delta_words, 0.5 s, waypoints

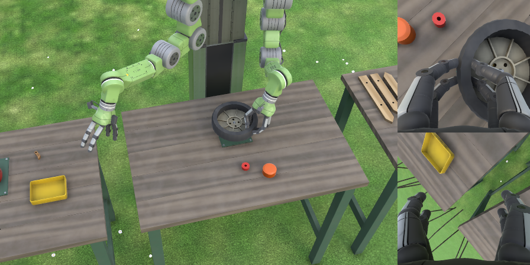R -392 1409 1109, -28 88 -37, 47 47 75, 126, tips 18 -74 147, 18 74 147, -18 74 147, -18 -74 147. L 226 1503 1251, -38 88 -28, -80 -16 58, 14, tips 18 16 146, 18 -14 146, -18 -16 146, -18 15 146. Base. Camera 1593, 0 77 63, 100 0 0

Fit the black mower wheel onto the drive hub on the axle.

R right 0 tipaway 0i500500500m500500500r500500500 L right 3 down 1 ccw 1 close 14t501474486i499526488m499531485r499466479 B500500500
